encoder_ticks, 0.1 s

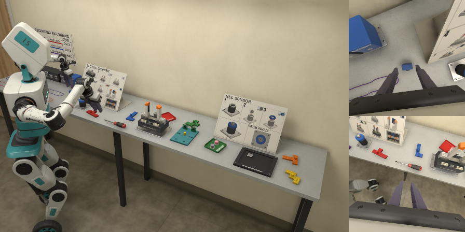R joints 105 53 -82 114 -78 78 10, 456 -132 210, 26 36 -90, 81 -58 0, 27. L joints 77 120 -77 121 -87 83 37, 241 548 80, 8 6 -99, 57 -82 0, 61. Torso joints 346. Base. Camera 492 -1879 1178, 22 83 -51, 97 -25 2
3244,2648,1110,3349,1164,2937,2157,27,2920,3409,1174,3421,1054,2995,2467,61,346,0,0,2048

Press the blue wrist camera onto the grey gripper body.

3244,2649,1110,3349,1164,2937,2157,27,2920,3409,1174,3420,1055,2995,2465,61,346,0,0,2048
